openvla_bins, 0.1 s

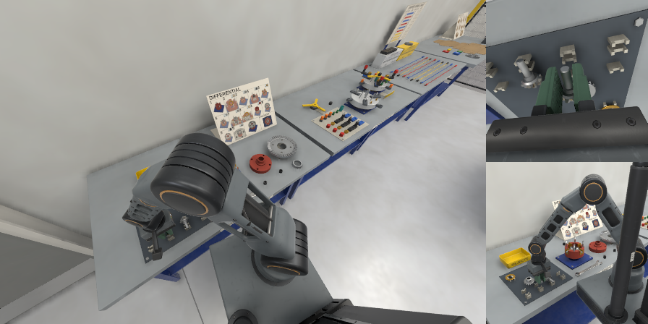R -291 261 610, -1 64 77, -84 41 -35, 17. Base. Camera 1564, 0 -63 -77

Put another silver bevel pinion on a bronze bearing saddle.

133 110 122 128 143 146 0 128 128 128
